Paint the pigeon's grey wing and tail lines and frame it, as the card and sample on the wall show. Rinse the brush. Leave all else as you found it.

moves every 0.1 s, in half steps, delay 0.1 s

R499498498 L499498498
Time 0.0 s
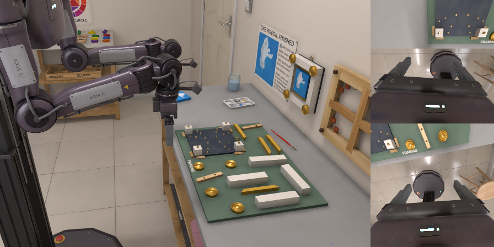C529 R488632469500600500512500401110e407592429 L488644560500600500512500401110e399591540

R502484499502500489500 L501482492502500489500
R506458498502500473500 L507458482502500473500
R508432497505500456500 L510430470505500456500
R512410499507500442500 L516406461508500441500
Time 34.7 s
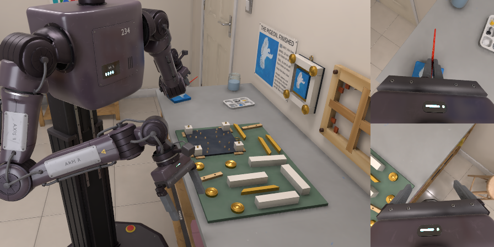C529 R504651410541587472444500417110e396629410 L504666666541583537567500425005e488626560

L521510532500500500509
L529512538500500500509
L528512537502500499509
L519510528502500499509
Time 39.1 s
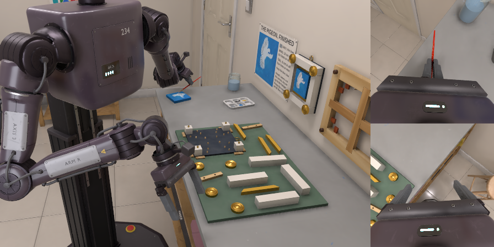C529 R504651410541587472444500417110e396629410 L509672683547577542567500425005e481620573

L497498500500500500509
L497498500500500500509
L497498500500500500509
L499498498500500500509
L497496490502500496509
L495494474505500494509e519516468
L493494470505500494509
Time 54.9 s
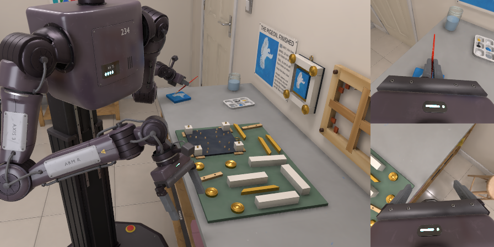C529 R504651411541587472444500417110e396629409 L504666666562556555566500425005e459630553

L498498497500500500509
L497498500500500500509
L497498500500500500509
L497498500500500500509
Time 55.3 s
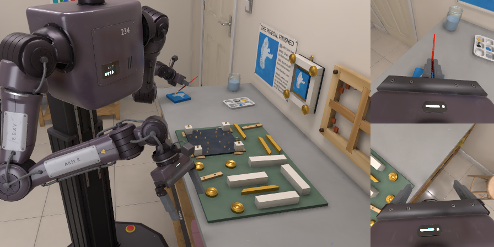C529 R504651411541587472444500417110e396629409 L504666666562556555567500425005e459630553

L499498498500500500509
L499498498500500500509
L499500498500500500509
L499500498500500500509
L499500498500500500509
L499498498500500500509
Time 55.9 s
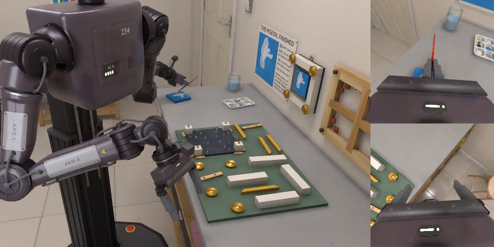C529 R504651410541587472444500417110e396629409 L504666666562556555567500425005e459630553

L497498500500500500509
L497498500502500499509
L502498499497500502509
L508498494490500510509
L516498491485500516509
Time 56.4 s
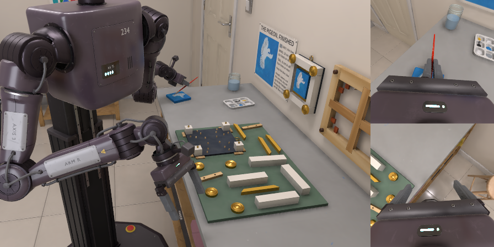C529 R504651410541587472444500417110e396629409 L505666666560560553567500425005e460630553

L520502487480500523509
L523500488478500524509
L523500488476500525509e522486536
L523502488476500525509
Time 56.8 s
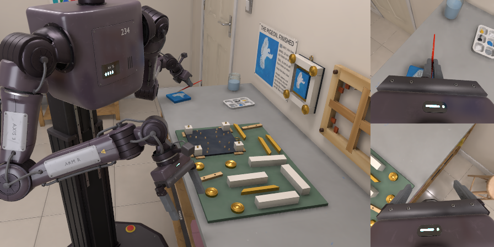C529 R504651410541587472444500417110e396629409 L509667663549575544567500426005e461628558

L522502486476500525509
L522500486478500527509
L522500486478500527509
L522500486476500525509
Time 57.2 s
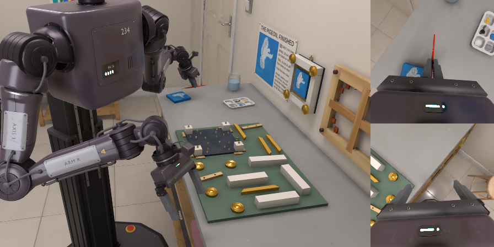C529 R504651410541587472444500417110e396629409 L515667660530591527567500426005e469623569

L522502486476500525509
L523502488476500525509
L522500486476500525509
L522500486480502523509
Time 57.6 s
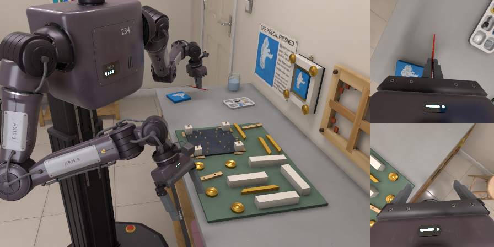C529 R504651410541587472444500417110e396629410 L520668658514598512567500426005e478617577

L518504487483502520509
L507516490486500515509
L496530491495500506509
L488540491500500500509
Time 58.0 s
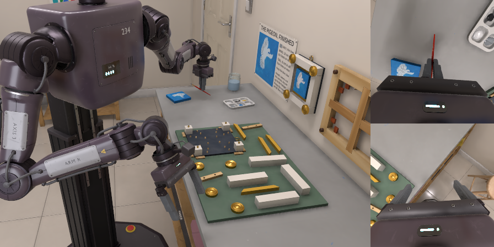C529 R504651410541587472444500417110e396629410 L524671655500600500566500425005e485609583

L486542488499500498509
L487540490500500500509
L488540491502500499509
L494528495502500499509
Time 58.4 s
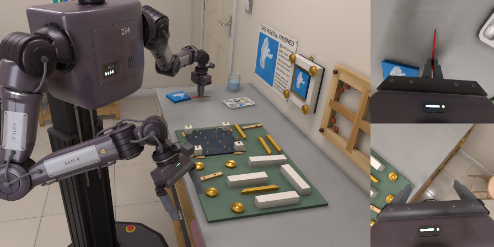C529 R504651410541587472444500417110e396629410 L521681653500600500566500425005e482611582

L496512498
L497500500
hold
hold
L504472499500496497500
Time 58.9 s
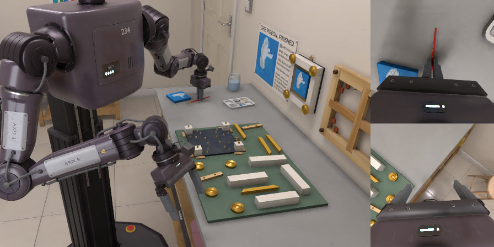C529 R504651410541587472444500417110e396629410 L521684653500600500566500425004e480612582

L513450500504492495500
L530456500508486491500
L544472499513478488500
L552478499516474485500
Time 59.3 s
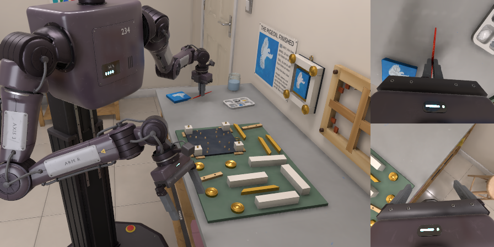C529 R504651410541587472444500417110e396629410 L524676653504600504571500430005e482614579

L550480497518474487500
L548480497518474487500
L546480495518474487500
L547480492520474487500
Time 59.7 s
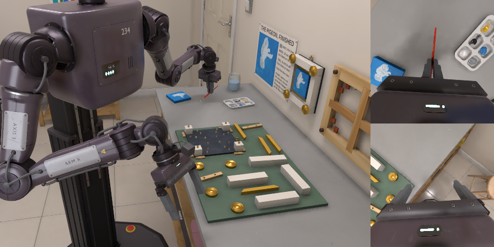C529 R504651410541587472444500417110e396629409 L537671653512597520585500448005e481620572

L547480490522474489500
L546480488520474490500
L545480486518474491500
L545480484521474492500
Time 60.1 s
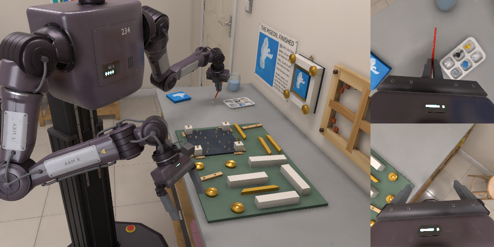C529 R504651410541587472444500417110e396629409 L547668651514592536593500464005e477622570

L546482481522474493500
L546482481522476496500
L544482482520476497500
L534486482518480497500
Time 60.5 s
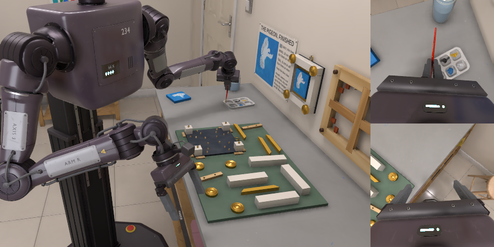C529 R504651410541587472444500417110e396629409 L558664647509584553599500483005e475620574

L524490485512486496500
L511492492506494498500
hold
hold
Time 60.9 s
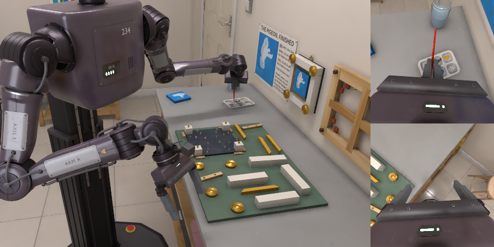C529 R504651410541587472444500417110e396629409 L564662644504579562600500494005e477616578

L498506521
L500514540
L502518546
L500518543500500500500
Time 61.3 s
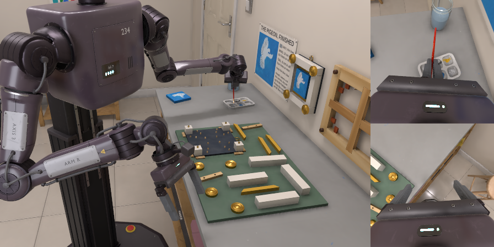C529 R504651410541587472444500417110e396629409 L564664649504579561600500494005e480615579

L499518528
L498518511
hold
L496496498500500500500
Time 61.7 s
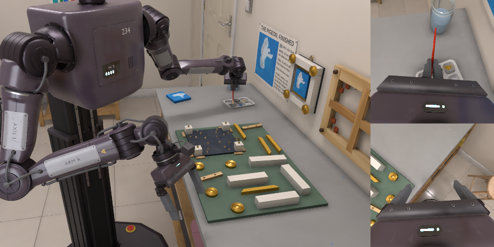C529 R504651410541587472444500417110e396629410 L565669655504579561600500494005e483613580

L491474502e493496508
L482456506498506501500
L457464512493516500500
L430490520490526500500
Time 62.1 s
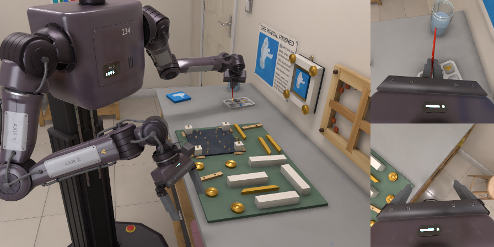C529 R504651410541587472444500417110e396629410 L562663656506580560600500490005e478615580

L418502524491530502500
L418504524491530502500
L420504523490530503500e464508485
L420506520491530504500e470502493
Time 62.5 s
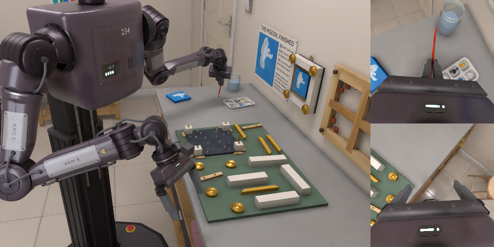C529 R504651410541587472444500417110e396629410 L545664661518584551595500468005e467619575

L420506517491530504500e475500496
L419506516491530504500e478496504
L418504514491530504500
L417504512492530506500
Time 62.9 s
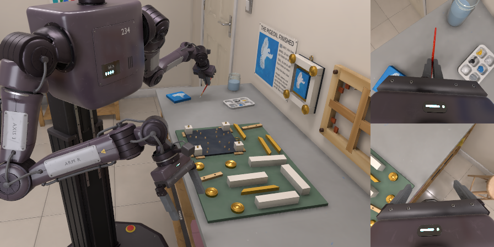C529 R504651410541587472444500417110e396629410 L529665664525587542586500449005e462618575

L417504510490528507500
L422504509492528506500
L435504506494524505500
L451502504496516505500
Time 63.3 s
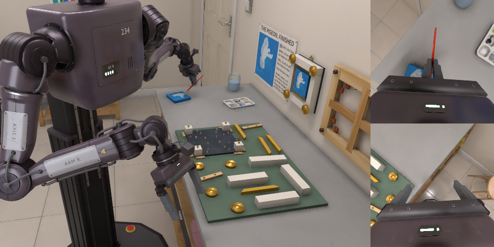C529 R504651410541587472444500417110e396629410 L512666667529591530572500431005e456614579

L476500501498508504500
L492500499
L499498498500500500500
hold
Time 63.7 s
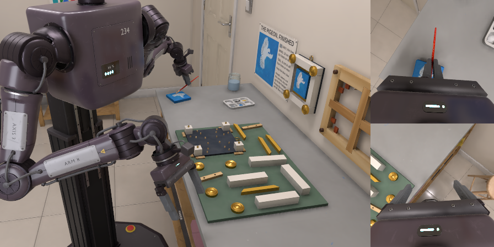C529 R504651411541587472444500417110e396629410 L505667667529592526567500426005e454611581

L500500503
L509504516
L518508531
L527510542
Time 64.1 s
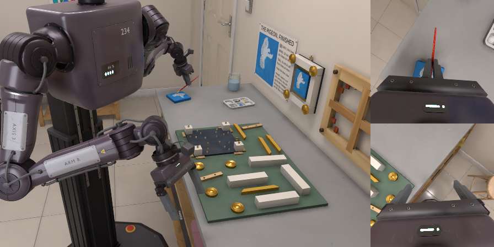C529 R504651410541587472444500417110e396629410 L506667669529592526567500426005e455610583

L529512548
L526510541502500499500
L516506528
L507504512
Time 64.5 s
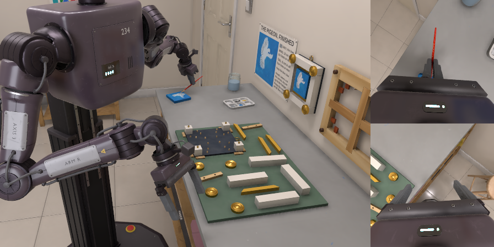C529 R504651411541587472444500417110e396629410 L513671679529592525567500425005e465601591

L502504503
L500506500
L502508503
L514508512
